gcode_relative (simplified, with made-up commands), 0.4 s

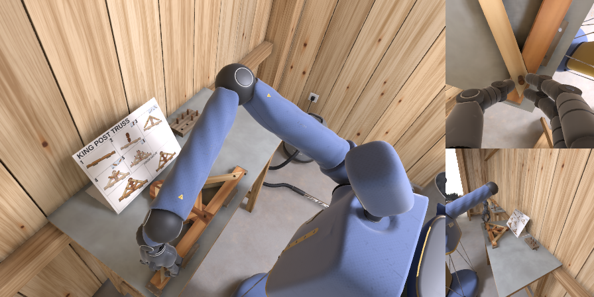R 462 355 71, -3 -4 -100, -89 -46 5, 16, tips 0 -20 177, 15 19 178, -15 18 178. Base. Camera 191 523 1024, 36 -56 -74, -78 -62 10

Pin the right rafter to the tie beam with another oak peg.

G91 G1 X34.8 Y-58.5 Z32.8 A0.3 B-0.5 C0.0 S16.3
